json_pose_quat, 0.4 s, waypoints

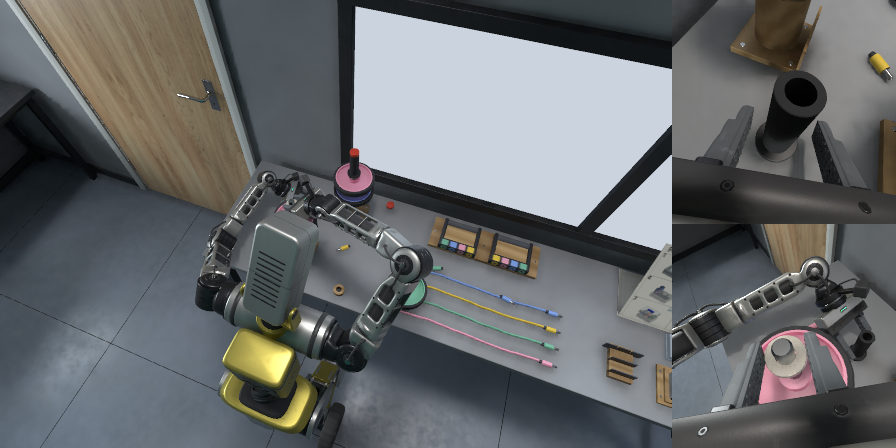R 399 126 315, 25 75 -61, 95 -31 0, 39. L 574 158 49, 15 -77 -61, -98 -19 0, 58. Base. Camera -226 -314 1386, 48 22 -85, 38 -92 -2
{"right": {"position": [0.399, 0.126, 0.315], "rotation": [0.258, -0.727, -0.526, -0.357], "gripper": 0.039}, "left": {"position": [0.574, 0.158, 0.049], "rotation": [0.280, 0.693, -0.571, 0.338], "gripper": 0.058}, "base": [0.000, 0.000, 0.000]}

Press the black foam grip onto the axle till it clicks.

{"right": {"position": [0.399, 0.126, 0.266], "rotation": [0.257, -0.728, -0.526, -0.357], "gripper": 0.029}, "left": {"position": [0.575, 0.157, 0.027], "rotation": [0.276, 0.694, -0.573, 0.337], "gripper": 0.018}}
